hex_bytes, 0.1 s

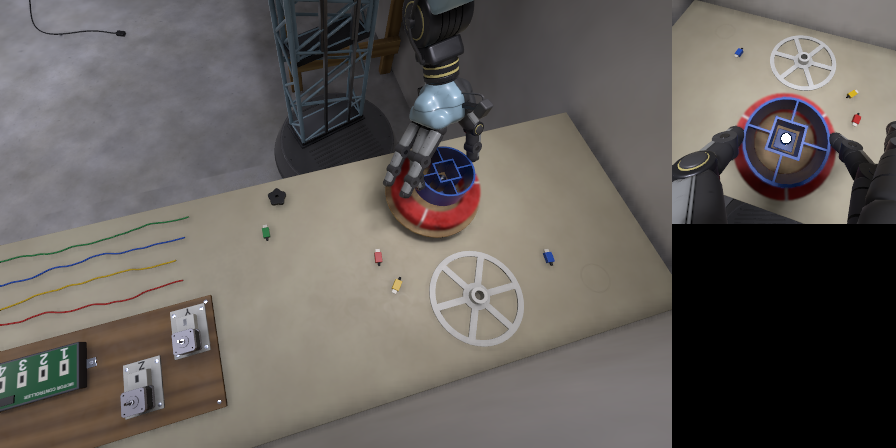R 245 580 353, 29 82 -49, -86 0 -51, 115, tips 0 -66 180, 30 126 156, 0 72 180, -30 125 157. Base. Camera 726, 2 94 35, 100 -2 0

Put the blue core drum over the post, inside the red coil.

7CC7FB85780080080057D800800800800800800800800800800800800800800800
